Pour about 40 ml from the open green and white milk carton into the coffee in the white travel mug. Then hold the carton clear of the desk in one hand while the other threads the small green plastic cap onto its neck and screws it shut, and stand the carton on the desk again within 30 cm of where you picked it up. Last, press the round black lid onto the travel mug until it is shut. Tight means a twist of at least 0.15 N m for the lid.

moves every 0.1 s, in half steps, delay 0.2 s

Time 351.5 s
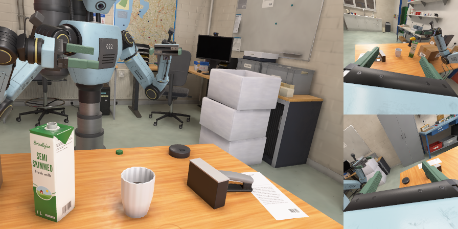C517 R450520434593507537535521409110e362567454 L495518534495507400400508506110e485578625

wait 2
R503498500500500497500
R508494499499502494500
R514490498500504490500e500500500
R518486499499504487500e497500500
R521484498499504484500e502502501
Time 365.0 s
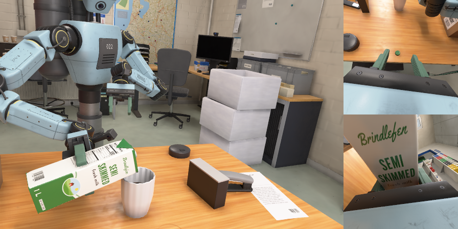C517 R460579375535504407483402490066e371552440 L457577495513564425402500483060e488571594

hold
hold
hold
hold
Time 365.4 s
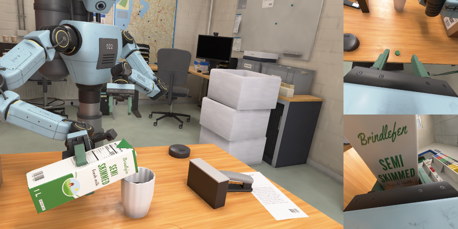C517 R460578375535504407483402490066e371552440 L457577495513564425402500483060e488571594

hold
R499492502498500503500
R497492500496500505500
hold
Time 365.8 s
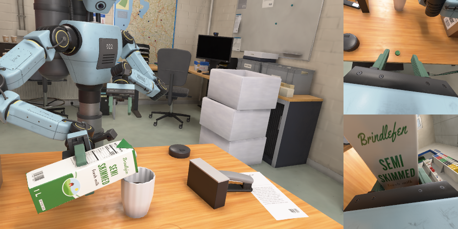C517 R460578375535504407483402490066e371552440 L457577495513564425402500483060e488571594

R500494500
hold
hold
hold
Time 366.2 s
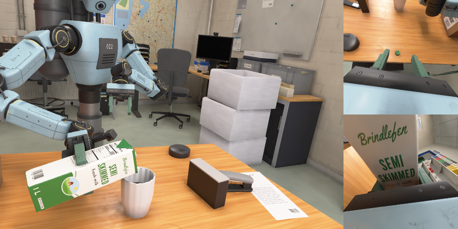C517 R460578374535503407485402491066e371552439 L457577495513564425402500483060e488571594

hold
hold
hold
hold
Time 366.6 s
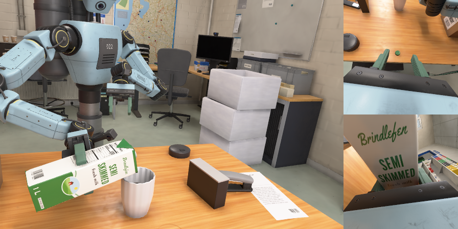C517 R460578374535503407485402491066e371552439 L457577495513564425402500483060e488571594

R499494502498500503500
R499492502496500505500
hold
hold
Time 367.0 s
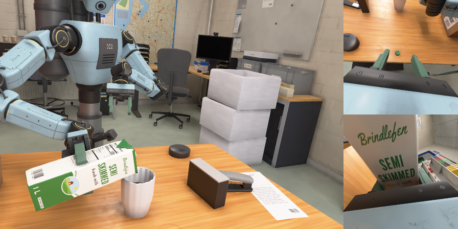C517 R459578374535503406487401492066e371551439 L457577495513564425402500483060e488571594

hold
hold
hold
hold
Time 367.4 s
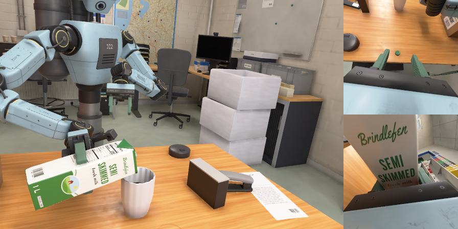C517 R459577374535503406487401492066e371551439 L457577495513564425402500483060e488571594

hold
R499492502498500503500
R499490502496500505500
hold
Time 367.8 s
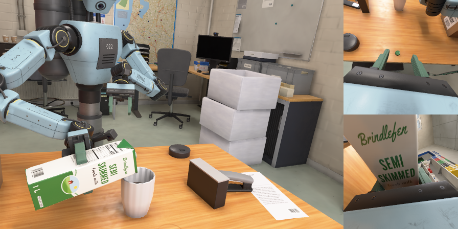C517 R459577374535503406488401493066e371551439 L457577495513564425402500483060e488571594

hold
R500496500
hold
hold
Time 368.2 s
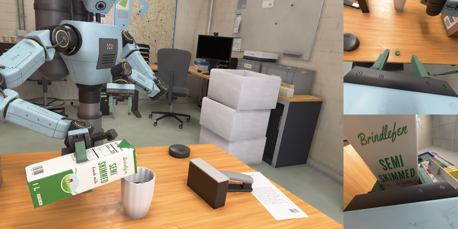C517 R459577374535502406489401493066e371551439 L457577495513564425402500483060e488571594

hold
hold
hold
hold
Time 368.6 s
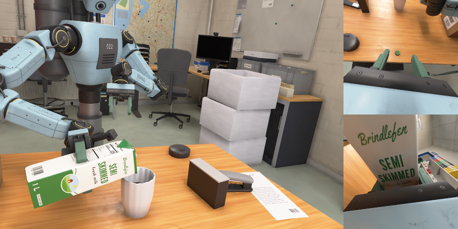C517 R459577374535502406489401493066e371551439 L457577495513564425402500483060e488571594

R499494502498500503500
R499492502496500505500
hold
hold
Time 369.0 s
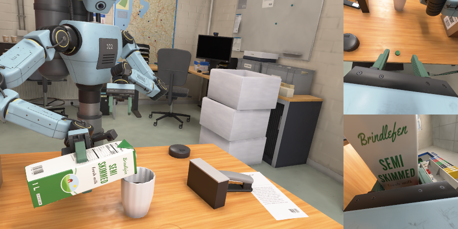C517 R459577374535502406491401494066e371551439 L457577495513564425402500483060e488571594

R500494500
hold
hold
hold
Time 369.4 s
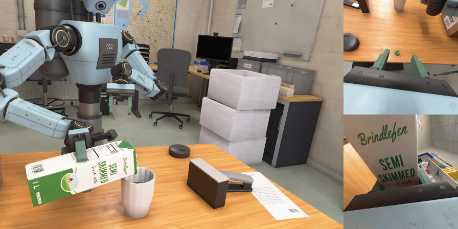C517 R459576374535502406491401495066e371550439 L457577495513564425402500483060e488571594

hold
hold
hold
hold
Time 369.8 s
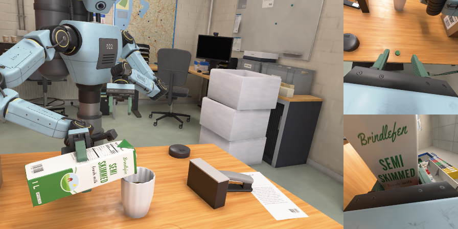C517 R459576374535502406491401495066e371550439 L457577495513564425402500483060e488571594

R499494502498500503500
R499492502496500505500
hold
hold
